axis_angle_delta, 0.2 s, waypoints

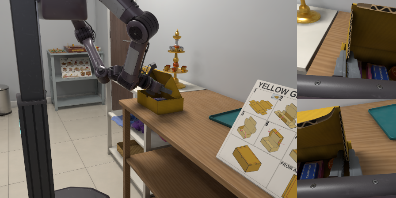R 512 -134 111, 91 0 -41, -2 -100 -3, 9. L 505 69 110, 93 8 -35, 9 -100 3, 2. Base. Camera -169 -1249 456, 44 85 -28, 89 -45 2

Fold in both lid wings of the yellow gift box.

right position: 0.0 0.1 0.0; rotation: 0.73 -0.63 0.26 0.2; gripper: 2.4
left position: 0.0 0.0 0.0; rotation: 0.27 -0.61 0.74 0.2; gripper: 0.0
base: 0.0 0.0 0.0
